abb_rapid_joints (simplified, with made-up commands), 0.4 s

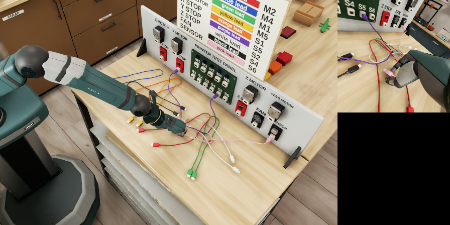R joints -45 50 80 12 24, 541 521 14, -12 23 -97, 90 44 0, 10, tips 18 30 124, 16 65 125, 6 44 69. Torso joints 610. Base. Camera 1023 33 1009, -45 42 -78, 69 73 -1
MoveAbsJ [-45.0,49.6,79.5,11.7,23.8], v10, fine, tool0;
g_MoveTo 10.0;
Set_thumb [18.2,29.5,124.0];
Set_index [15.7,65.4,124.7];
Set_middle [6.5,43.6,68.8];
Set_torso [610.5];
Set_base [0.0,0.0,0.0];

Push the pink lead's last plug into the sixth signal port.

MoveAbsJ [-45.2,50.1,79.3,11.4,23.9], v10, fine, tool0;
g_MoveTo 7.8;
Set_thumb [15.3,31.7,123.4];
Set_index [15.3,64.9,124.5];
Set_middle [6.4,43.6,69.4];
